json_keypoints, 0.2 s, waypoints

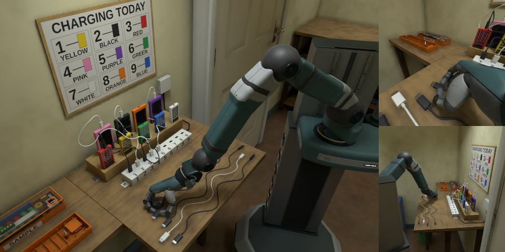R 419 -548 -3, 57 -7 -82, -12 -99 0, 4, tips 18 31 107, 19 57 108, 7 44 68. Base. Camera 936 -322 749, -79 -18 -59, -23 97 0
{"arm": {"points": [350.4, -539.7, 95.5, 420.1, -536.3, -2.9, 417.1, -560.3, -2.9], "thumb": [18.2, 31.4, 106.6], "index": [18.9, 57.4, 108.2], "middle": [6.6, 43.9, 67.8]}, "base": [0.0, 0.0, 0.000]}

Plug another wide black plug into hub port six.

{"arm": {"points": [350.5, -540.1, 101.4, 419.9, -538.4, 3.0, 417.4, -558.3, 3.0], "thumb": [18.4, 34.7, 103.8], "index": [20.1, 49.9, 104.2], "middle": [6.6, 43.9, 64.8]}, "base": [0.3, 0.0, 0.000]}
